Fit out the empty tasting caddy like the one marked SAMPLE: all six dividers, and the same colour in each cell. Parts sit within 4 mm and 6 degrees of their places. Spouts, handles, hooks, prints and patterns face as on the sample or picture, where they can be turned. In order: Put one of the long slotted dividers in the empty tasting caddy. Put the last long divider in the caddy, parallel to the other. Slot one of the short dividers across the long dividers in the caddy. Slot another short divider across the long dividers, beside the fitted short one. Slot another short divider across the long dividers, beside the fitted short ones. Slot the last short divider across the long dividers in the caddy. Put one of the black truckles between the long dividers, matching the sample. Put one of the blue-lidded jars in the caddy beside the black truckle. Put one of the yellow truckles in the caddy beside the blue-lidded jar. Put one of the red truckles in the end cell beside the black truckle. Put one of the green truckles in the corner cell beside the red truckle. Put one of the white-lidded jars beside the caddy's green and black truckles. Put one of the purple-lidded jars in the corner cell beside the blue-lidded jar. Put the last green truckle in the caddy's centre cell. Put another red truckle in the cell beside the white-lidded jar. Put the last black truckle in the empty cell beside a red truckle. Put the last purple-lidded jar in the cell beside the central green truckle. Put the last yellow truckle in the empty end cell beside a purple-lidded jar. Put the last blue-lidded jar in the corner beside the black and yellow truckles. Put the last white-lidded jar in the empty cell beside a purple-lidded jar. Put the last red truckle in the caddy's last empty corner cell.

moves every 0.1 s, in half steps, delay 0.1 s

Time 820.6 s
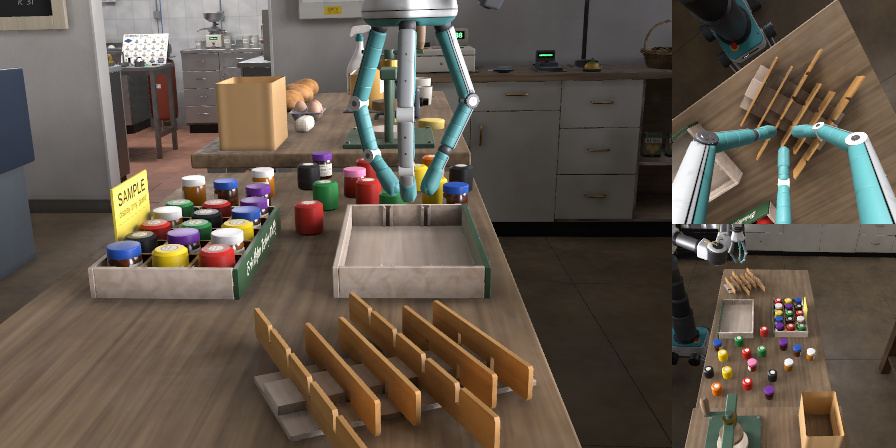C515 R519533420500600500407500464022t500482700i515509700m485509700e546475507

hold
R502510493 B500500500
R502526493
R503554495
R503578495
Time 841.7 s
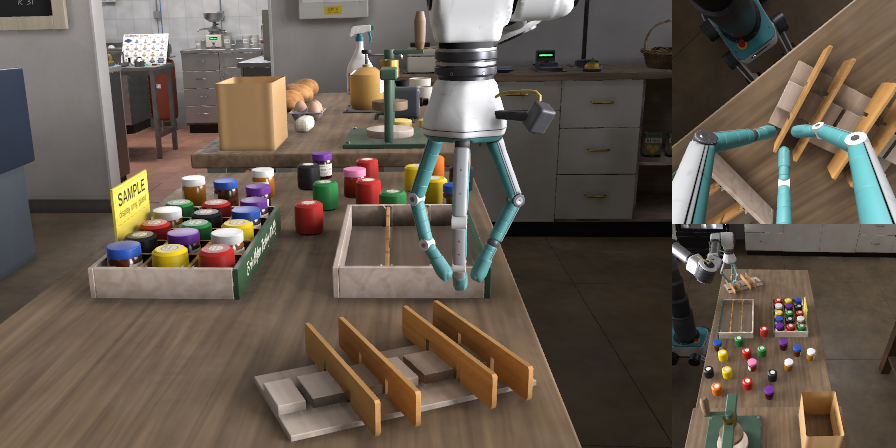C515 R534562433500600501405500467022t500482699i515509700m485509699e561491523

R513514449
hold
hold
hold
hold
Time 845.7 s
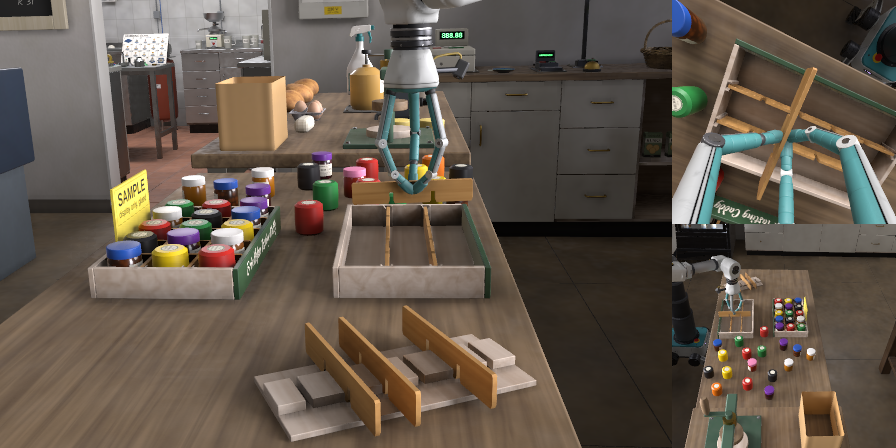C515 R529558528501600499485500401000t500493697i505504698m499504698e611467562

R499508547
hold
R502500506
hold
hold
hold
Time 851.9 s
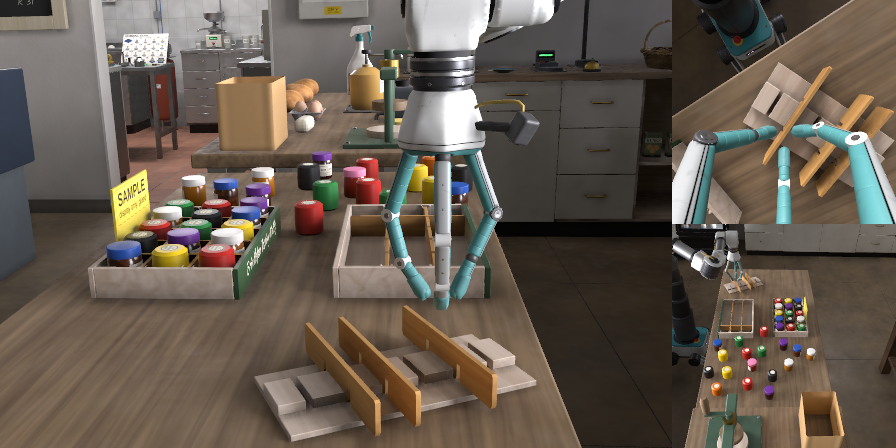C515 R527563425501600500408501460023t500483699i516509700m484509700e555491514

hold
R501500491500502500500
R501500497
hold
hold
R502514499
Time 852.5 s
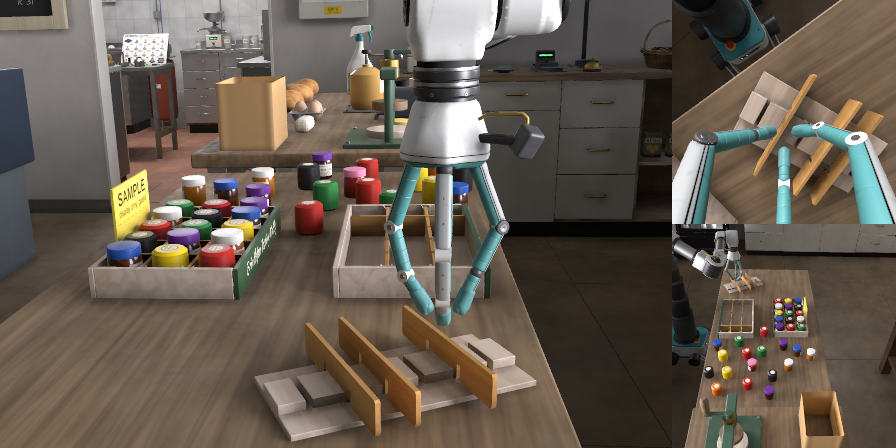C515 R527564421500600500407500463023t500483699i516509700m484509700e553493509

R502532499
R502548499
R504552499t500502500i497498500m503498500
R503540497t500504500i495497500m505497500
R501524497t500504500
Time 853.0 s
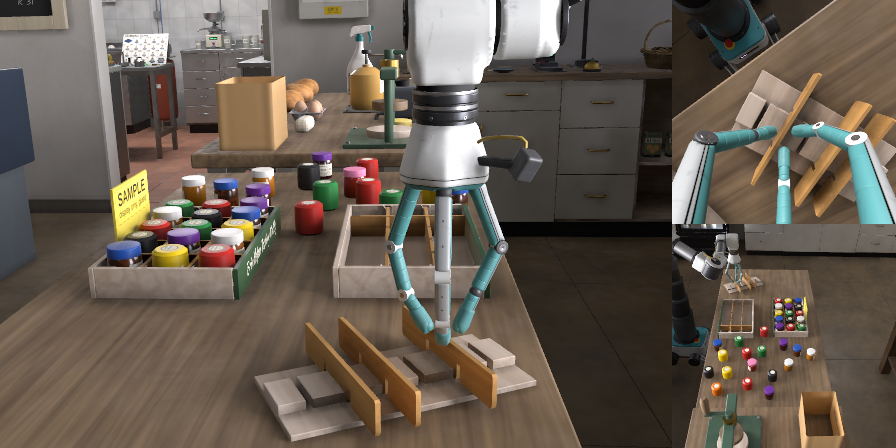C515 R527570422501600500407501463022t500483699i515509700m485509700e555496509

R501510497t500504500i495497500m505497500
Rt500504500i495497500m505497500
Rt500504500i495497500m505497500
Rt500504500i495497500m505497500
Rt500499500i500500499m505497499
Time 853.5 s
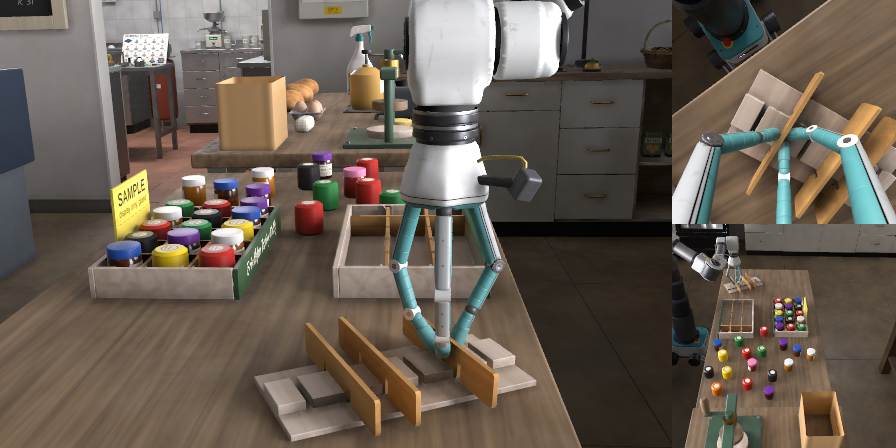C515 R527574422500600500407500463007t500489699i508505700m492505700e555497508

Rt500507498i490494496m509494496
R501496497t500523490i473483485m526484485
R501482497t500536482i457475472m541475472
R502462499t500539479i454473467m545473467
R501430504499498503500e490462516
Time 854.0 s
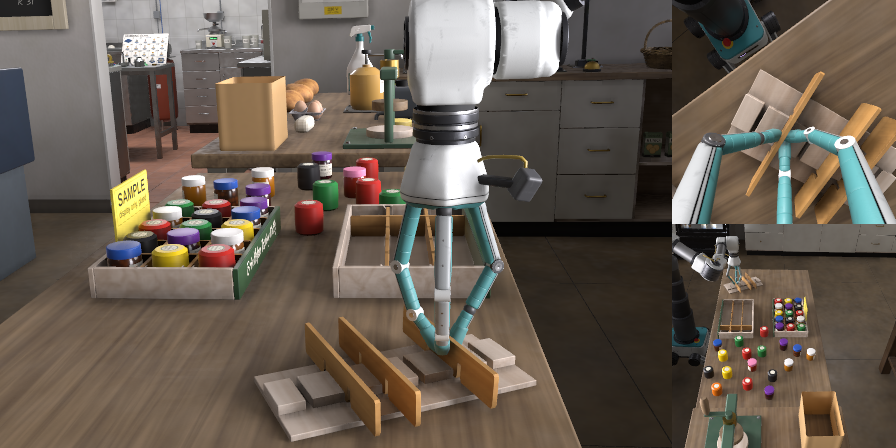C515 R527573422500600500407500463000t500492698i504503699m497503699e555497508

R502404514500494500500t500536482
R502400550500484500500
R503416592500470500500
R502444634500456500500
R502468659500448500500
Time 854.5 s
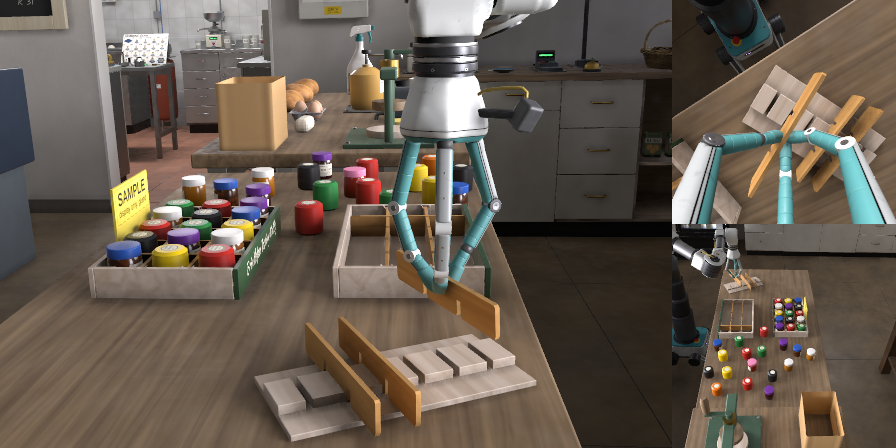C515 R527558428500600500410500457000t500493697i503504699m497504699e555488516

R502486672500444500500
R503494676502442499500
R501496676502442499500e614452616
R501498676502440499500e616450603
R503502676502440499500e618450592
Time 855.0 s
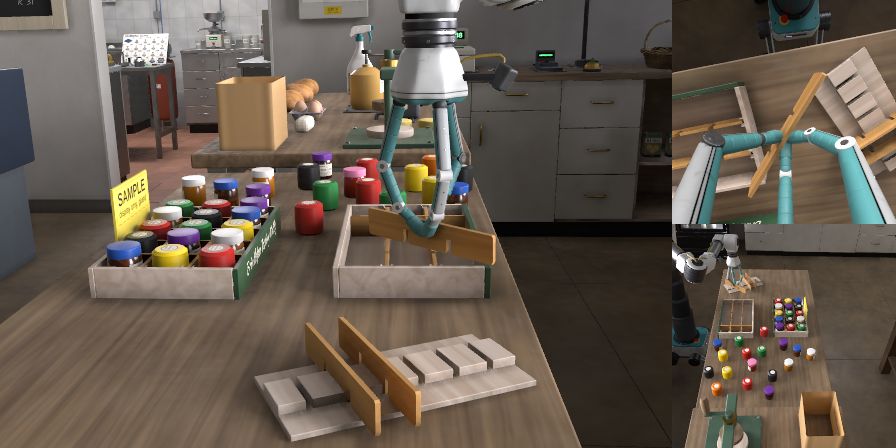C515 R527554462499600499432499427000t500493697i503504699m497504699e574479541

R503504676502440499500
R502508678502440499500
R501512676502442499500
R502518668500444500500
R502520653501448502500
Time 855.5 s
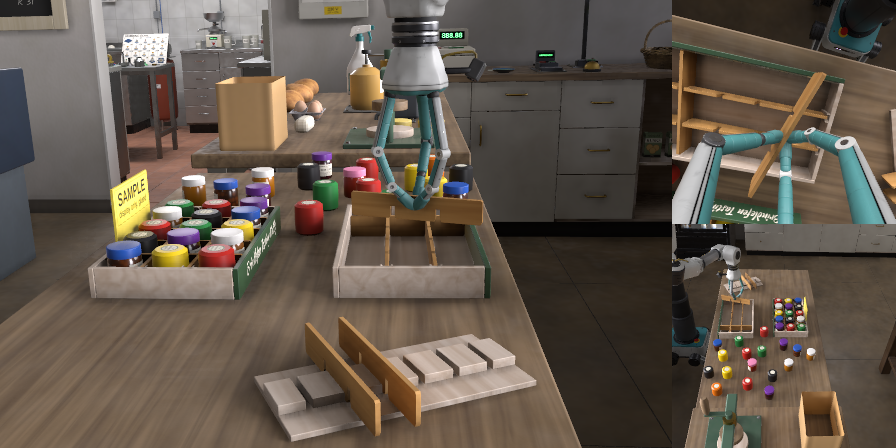C515 R527556497500600499466499406000t500493697i503504699m497504699e596471556

R503518619501460502500
R502514583503470501500
R502508546
R501504521
hold
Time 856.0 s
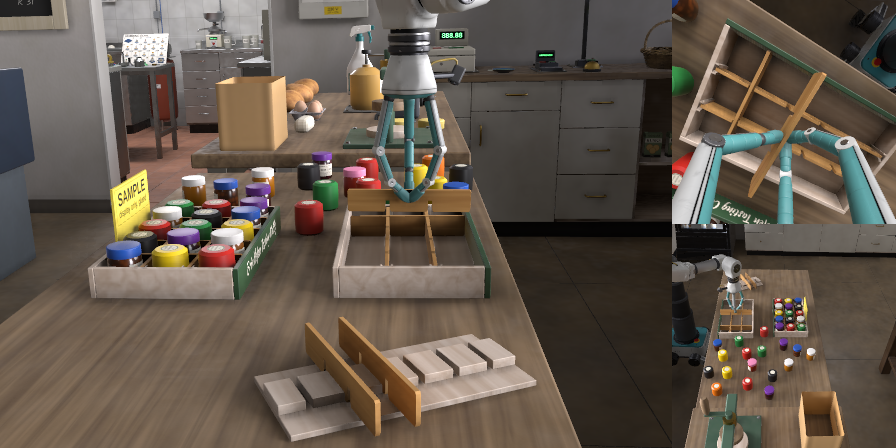C515 R527560520500600499492499400000t500493697i503504699m497504699e608468561

hold
R501498497500500500500
hold
hold
R501502497494500502500
R502506499489500506500
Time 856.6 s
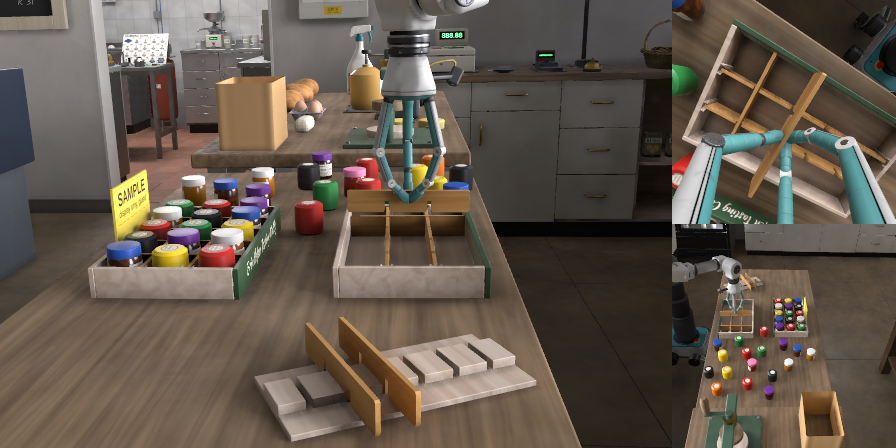C515 R527560521500600500493500400000t500493697i503504699m497504699e608468561

R503510501487500506500
R503510501489500506500
R503512501493500504500
R501512497497500503500
R503514497
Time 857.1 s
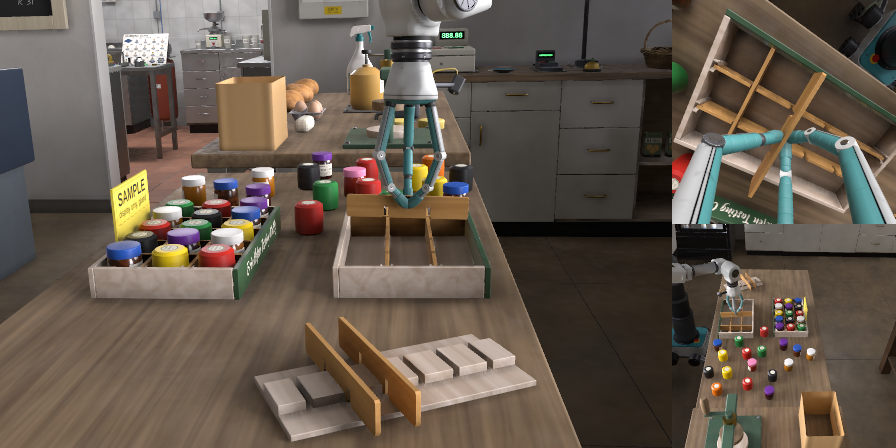C515 R527563521497600493494493400000t500493697i503504699m497504699e611468562

R503514497
R504512499501500502500
R506510498
R506510498
R505514496
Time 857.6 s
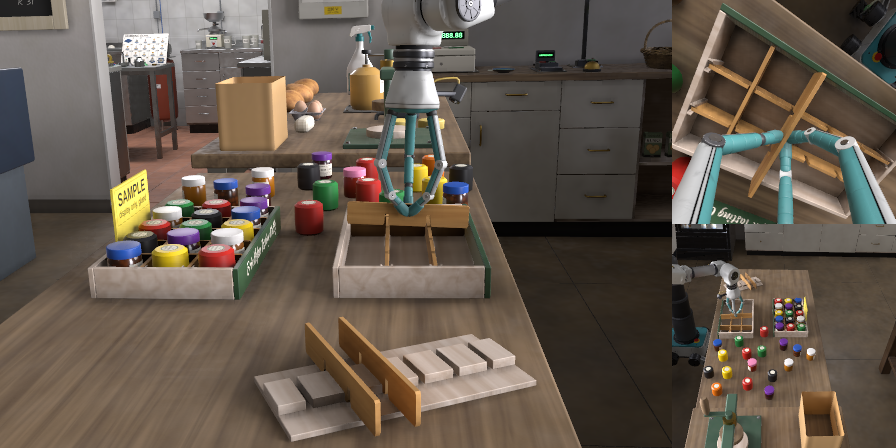C515 R527566521496600493494492401000t500493697i503504699m497504699e612469562

R501518497499500498500
R499520496500500494500
R497524497499500492500
R497526497499500492500
R499526498e481508494
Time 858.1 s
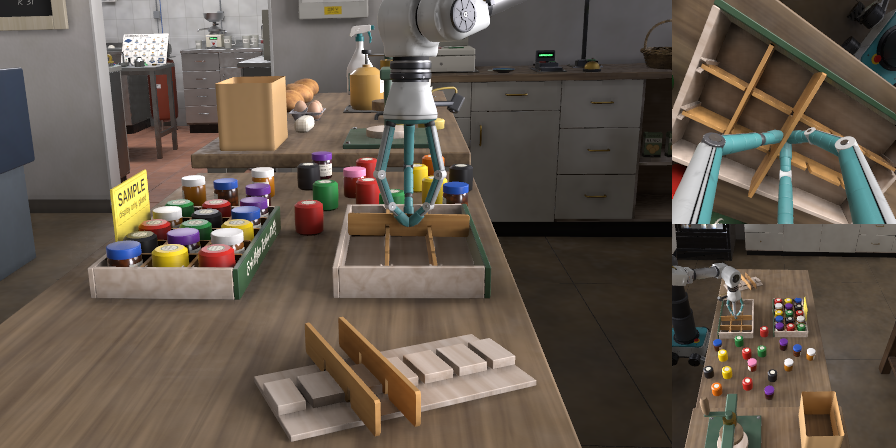C515 R527570521499600492493492401000t500493697i503504699m497504699e610470561

R500522500t500527487i465478478m535478478e486502496
R501516497t500510496i487492494m513492494
R501510497t500499500i501500500m499500500
Rt500499500i501501500m499501500
Rt500499500i501501500m499501500
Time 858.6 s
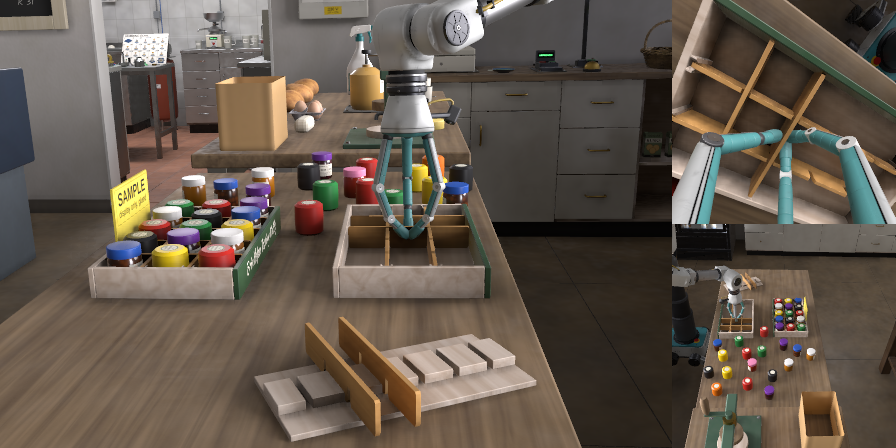C515 R527574521501600492493492401003t500491698i505505699m496505699e607471560

Rt500499500i501500500m499500500
Rt500496500i505502500m495502500
Rt500493501i506502500m493502500
Rt500493501i506502500
Rt500497501
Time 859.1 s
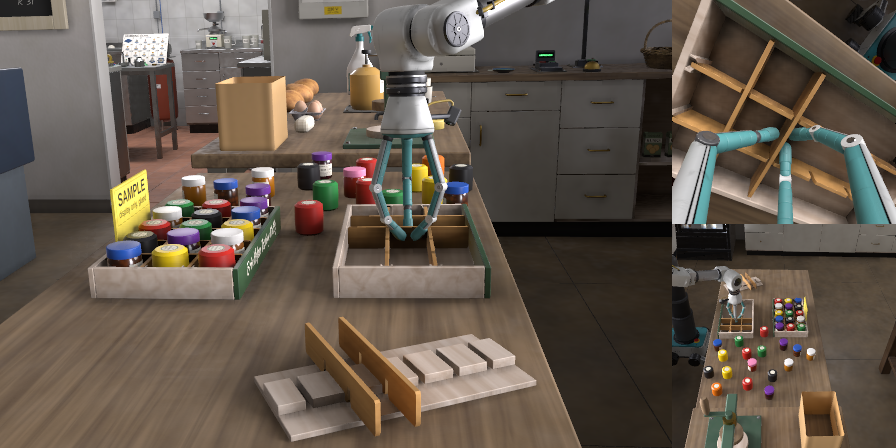C515 R527574521500600492493492401015t500485698i511508699m489508699e607471560

R501494497t500501501i502500500m498500500
R501490496t500500501i503501500m497501500
R501484496
R501478496
R501468497t500499500m499500500
